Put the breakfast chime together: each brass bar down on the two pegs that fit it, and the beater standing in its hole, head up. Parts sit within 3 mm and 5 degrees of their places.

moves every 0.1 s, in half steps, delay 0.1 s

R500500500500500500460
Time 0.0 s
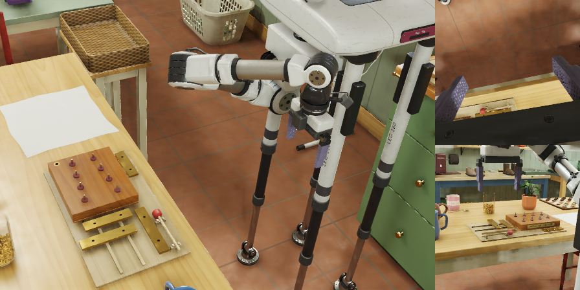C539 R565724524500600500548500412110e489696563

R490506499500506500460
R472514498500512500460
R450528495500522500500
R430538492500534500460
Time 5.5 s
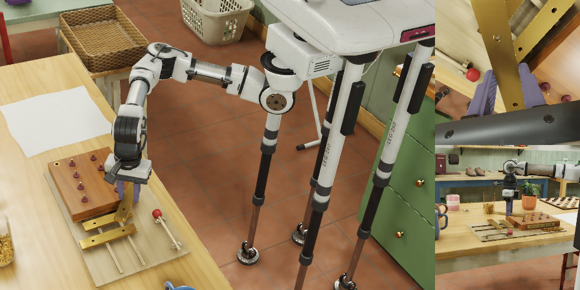C539 R454774525500600500403500523030e468721614

R452498529500560502500
R450498531500560502500
R450498531500560500500
R454500529500556500500
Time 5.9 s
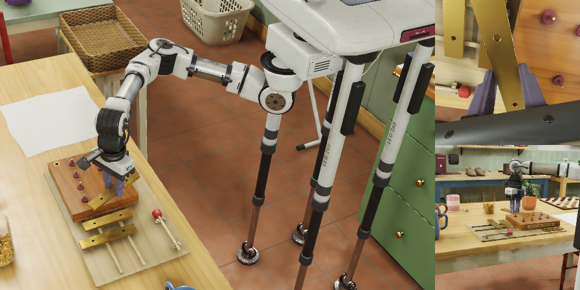C539 R443774532500600500423500563030e469720618

R460502526500548502500
R475510517500532502500
R488518507500516500500
R496514502500506500500
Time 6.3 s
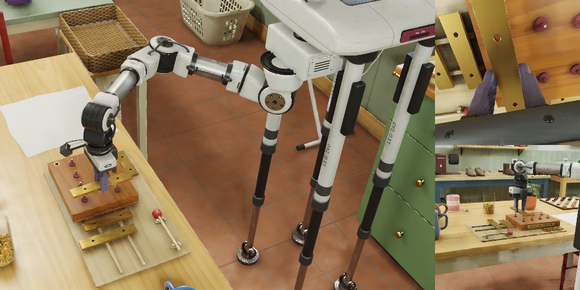C539 R435776537500600500450500587030e469720620

hold
R500498500
hold
hold
R500500498498500500500
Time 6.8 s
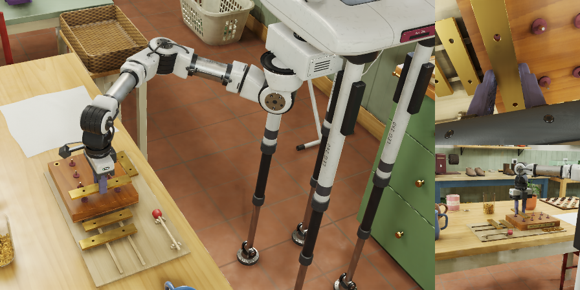C539 R434778537500600500452500588030e469721620

R500502498
R500506498498500500500
R500508500
R500508500
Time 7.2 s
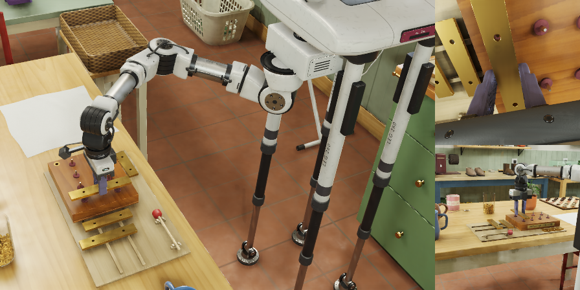C539 R434779537500600499452501588030e469721621

R500506500
R502508500
R500508500
R500508500
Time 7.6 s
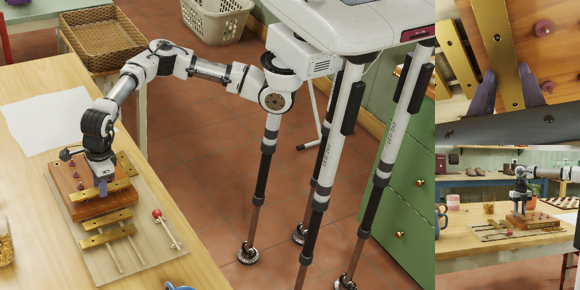C539 R434781537500600499452501588030e469722621

R500506500
R500504500
R500504500500500500510
R500502500500500500508
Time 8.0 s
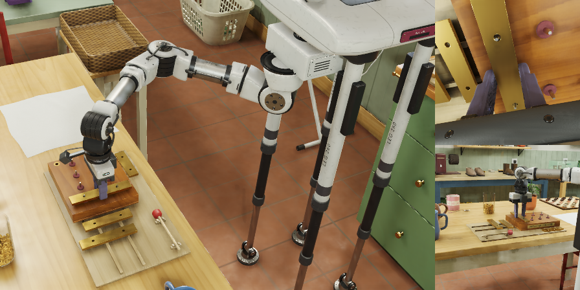C539 R434783537500600499452501588030e469723621

hold
hold
hold
hold
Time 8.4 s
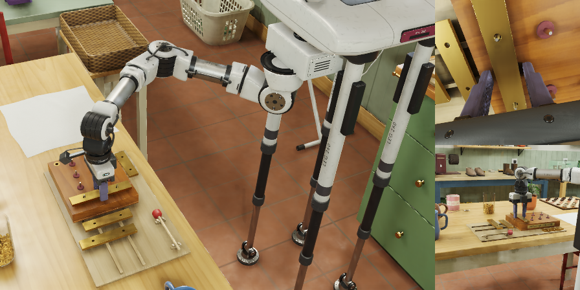C539 R434783537500600499452501588040e469723621

hold
hold
R500484500
R502466496500500500505
R505456476
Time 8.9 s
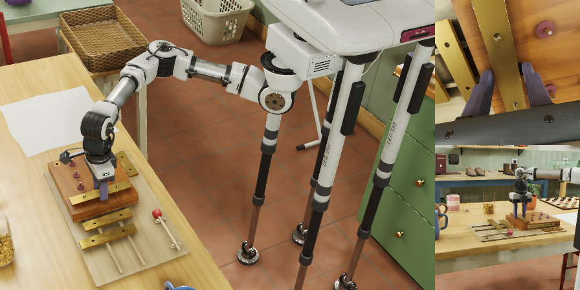C539 R434782537500600499452501588038e469723621

R511460451
R516478427
R521496413
R522502405
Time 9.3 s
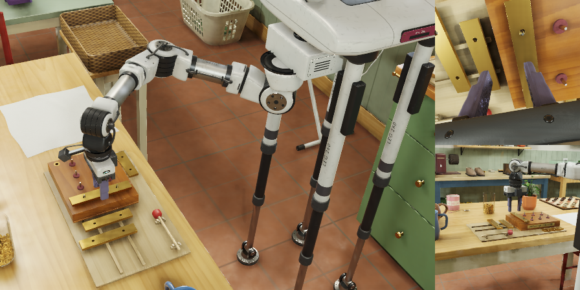C539 R436774527500600499452501588043e469719612

R522506407
R519520421
R514536439
R508538464
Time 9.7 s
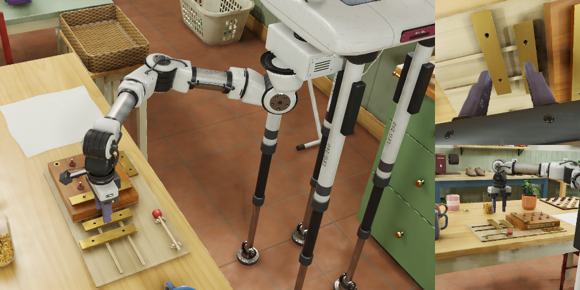C539 R441776508500600499452501588043e469721595

R503530486
R500516498
hold
hold
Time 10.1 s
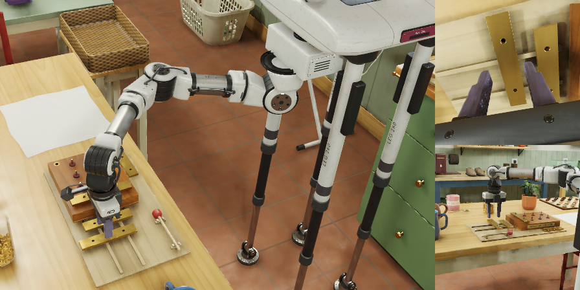C539 R442783503500600499452501588043e469724590

hold
R506514506
R511530511
R509538509
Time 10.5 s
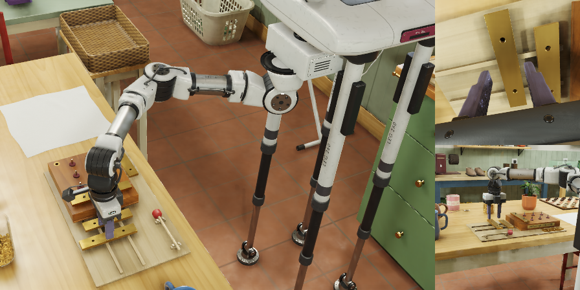C539 R443785504500600499452501588043e469724591

R504536502
R500526500
R500512500
R500502500
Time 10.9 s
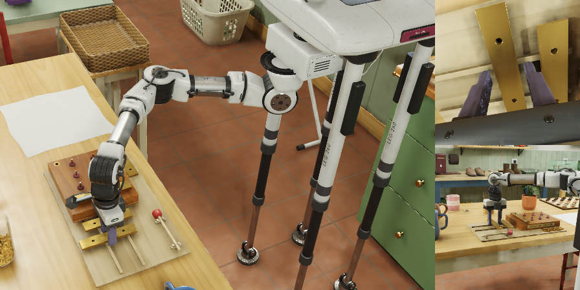C539 R444791505500600499452501588043e468728592

R500500500500500500477
hold
hold
hold
hold
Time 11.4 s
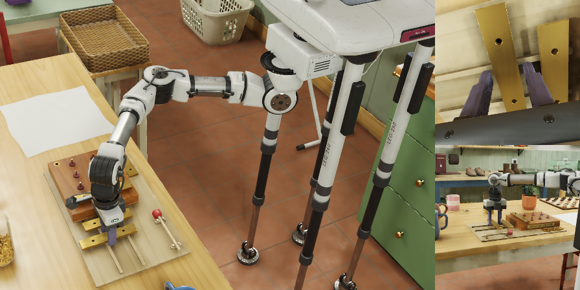C539 R444791505500600499452501588033e468728592

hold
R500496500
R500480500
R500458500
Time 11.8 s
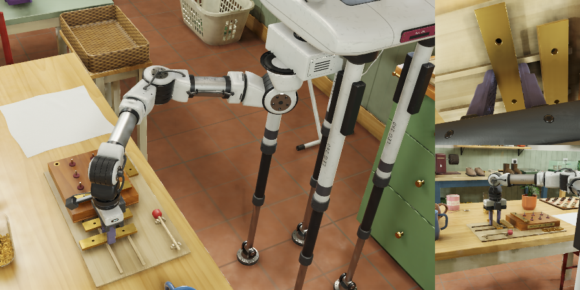C539 R444791505500600499452501588030e468728592

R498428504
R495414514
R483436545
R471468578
